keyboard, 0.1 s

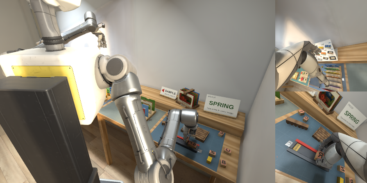R 279 645 624, -9 99 -9, 62 13 77, 26, tips 15 26 134, 26 68 136, 7 69 135, -11 47 60. L -294 178 1164, 0 100 0, -11 0 -99, 104, tips 9 10 133, 25 -112 135, 6 -113 135, -11 -113 131. Base. Camera 701, -2 45 89, 100 3 0

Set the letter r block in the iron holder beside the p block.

R> f4 x14
